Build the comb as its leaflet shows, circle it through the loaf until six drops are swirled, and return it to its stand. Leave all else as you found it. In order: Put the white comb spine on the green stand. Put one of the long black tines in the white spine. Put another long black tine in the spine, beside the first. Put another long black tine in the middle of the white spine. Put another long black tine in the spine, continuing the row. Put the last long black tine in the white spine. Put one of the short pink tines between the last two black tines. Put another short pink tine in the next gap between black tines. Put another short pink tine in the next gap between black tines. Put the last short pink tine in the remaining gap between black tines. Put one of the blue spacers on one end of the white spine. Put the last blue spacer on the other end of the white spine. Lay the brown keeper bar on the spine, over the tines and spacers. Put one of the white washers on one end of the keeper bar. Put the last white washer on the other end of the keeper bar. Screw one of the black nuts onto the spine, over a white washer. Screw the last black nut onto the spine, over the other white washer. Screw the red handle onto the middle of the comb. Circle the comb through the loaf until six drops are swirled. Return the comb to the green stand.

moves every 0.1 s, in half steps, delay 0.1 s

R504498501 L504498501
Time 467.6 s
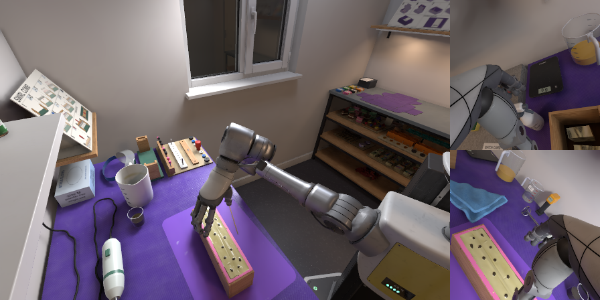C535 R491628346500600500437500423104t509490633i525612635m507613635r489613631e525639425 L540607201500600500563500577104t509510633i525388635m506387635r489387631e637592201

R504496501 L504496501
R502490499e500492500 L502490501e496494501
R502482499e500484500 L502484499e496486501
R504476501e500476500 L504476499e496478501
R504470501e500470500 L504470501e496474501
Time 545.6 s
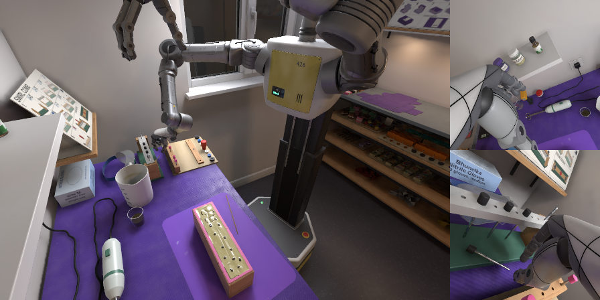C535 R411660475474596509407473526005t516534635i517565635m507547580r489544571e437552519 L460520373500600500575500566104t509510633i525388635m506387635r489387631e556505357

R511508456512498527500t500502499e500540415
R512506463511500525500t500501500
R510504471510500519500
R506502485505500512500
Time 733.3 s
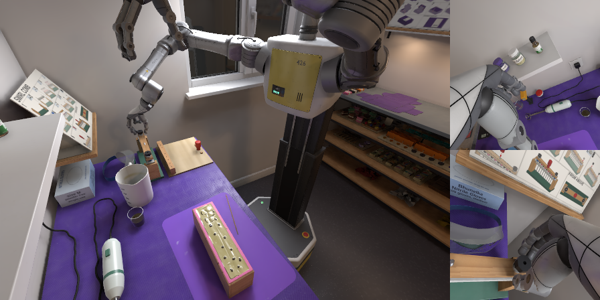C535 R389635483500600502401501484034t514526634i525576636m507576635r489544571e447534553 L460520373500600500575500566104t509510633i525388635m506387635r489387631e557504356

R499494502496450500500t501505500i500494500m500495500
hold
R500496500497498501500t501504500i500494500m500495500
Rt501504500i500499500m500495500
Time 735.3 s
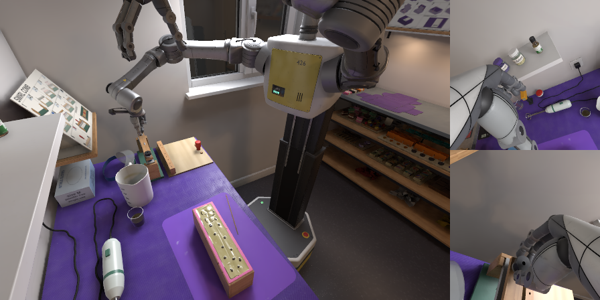C535 R389635483500600500498500600020t516532634i527568636m506567635r489546560e437549518 L460520373500600500575500566104t509510633i525388635m506387635r489387631e557504357

R503500499500612500500t501515496i497491497
R503500499500614500500t501514496
R504500500500612500500t501514496
R504500500500612500500t501515496i498490497
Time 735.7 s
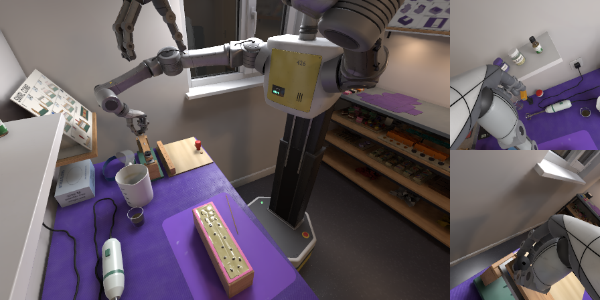C535 R388635483500600500573500568020t516532634i526569636m506567635r489546560e437561509 L460520373500600500575500566104t509510633i525388635m506387635r489387631e557504357

R504500500500612500500t501516495i498489497
R506500501497614501500t501516495
R507502504499612502500t500516495
R506502506499612502500t500516495
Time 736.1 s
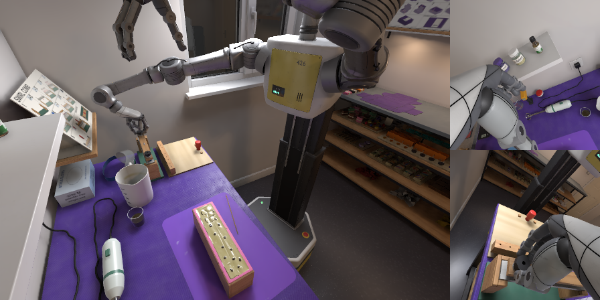C535 R388635483500600501600500490020t516532634i526569636m506567635r489546560e438568516 L460520373500600500575500566104t509510633i525388635m506387635r489387631e557504357

R507502504497614501500t500517495
R505500503496614500500t500517495
R504500505496614500500t500517495
R504500505497614501500t500517495
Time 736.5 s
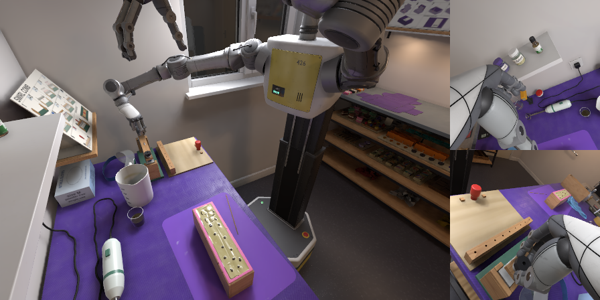C535 R388635483500600502559501420020t516532634i526569636m506567634r489546560e444568545 L460520373500600500575500566104t509510633i525388635m506387635r489387631e557504356

R505500503497614501500t500517495
R503500502496614503500t500517496
R506500501496592503500t500517495
R506500501495548502500t500517495
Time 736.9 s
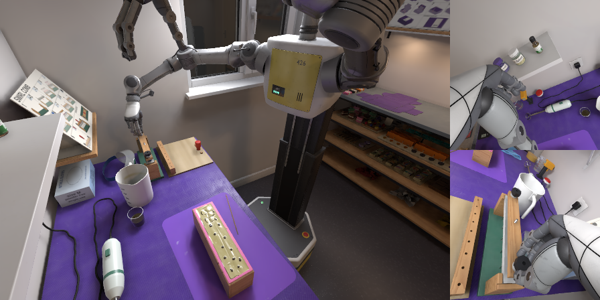C535 R389635484500600502481502402020t516532634i526569636m506567634r489546560e451558564 L461520373500600500575500566104t509510633i525388635m506387635r489387631e557504356

R504500500t500515496m501495499
Rt499514496m501496499
R504500500500500500500t499514496i499490497
Rt499513496i499491497
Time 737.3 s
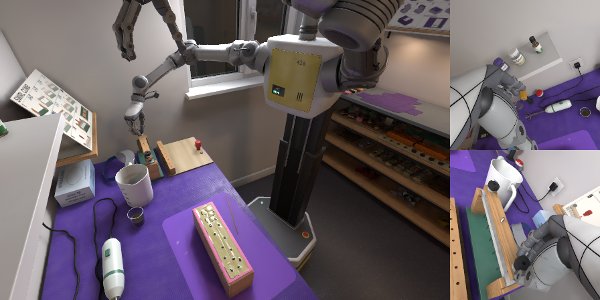C535 R389635484500600500469500405020t516532634i526569636m507568635r489546560e452557565 L460520373500600500575500566104t509510633i525388635m506387635r489387631e557504356

Rt499512497m500497499
R504496500t499512497
Rt499512497
Rt499512497
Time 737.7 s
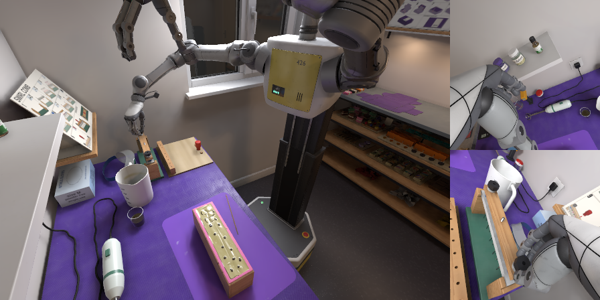C535 R389635484500600500468500405020t516532634i526569636m507568635r489546560e452557565 L460520373500600500575500566104t509510633i525388635m506387635r489387631e557504356

Rt499512497
Rt499508498i499494499m500498499
Rt500502500i500499500m500499500
Rt500499500i500501500m500501500
hold
Rt500499500i500501500m500501500
Rm500501500
